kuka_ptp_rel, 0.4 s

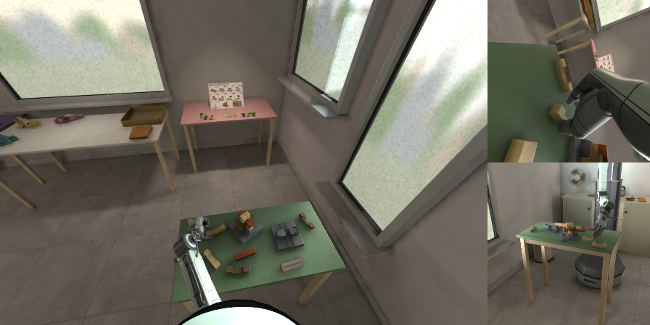R joints -28 4 91 -34 -58 3, 607 154 804, 25 -47 -85, 91 40 5, 25, tips 20 26 148, 20 86 150, 8 53 90, -14 48 80. Torso joints 693. Base. Head -4 40. Camera 115 -5 1683, 76 -5 -64, -6 -100 0

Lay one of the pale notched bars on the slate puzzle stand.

PTP_REL {A1 -0.04, A2 0.14, A3 -3.10, A4 -1.14, A5 2.41, A6 2.07}
GRIP(25.0)
